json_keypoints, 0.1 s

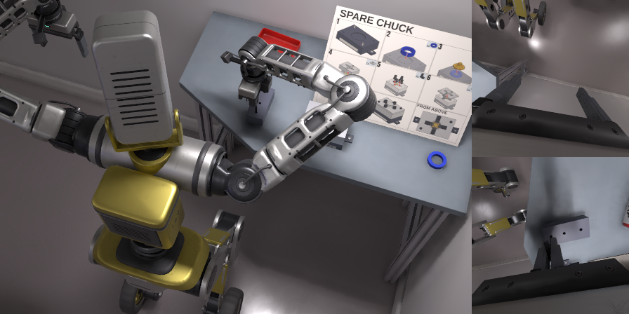R 354 -144 92, -1 0 -100, 100 -5 -1, 4. L 278 352 234, 0 0 -100, 0 100 0, 110. Base. Camera -487 -399 1408, 44 17 -88, 31 -95 -2
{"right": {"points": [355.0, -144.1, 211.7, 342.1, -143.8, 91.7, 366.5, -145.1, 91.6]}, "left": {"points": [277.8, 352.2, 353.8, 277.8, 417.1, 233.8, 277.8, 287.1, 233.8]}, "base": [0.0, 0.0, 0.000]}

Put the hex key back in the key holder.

{"right": {"points": [355.0, -144.1, 205.7, 344.3, -143.9, 85.7, 364.4, -145.0, 85.6]}, "left": {"points": [278.0, 352.2, 353.7, 278.0, 417.2, 233.7, 278.0, 287.2, 233.7]}, "base": [-0.1, 0.0, 0.000]}
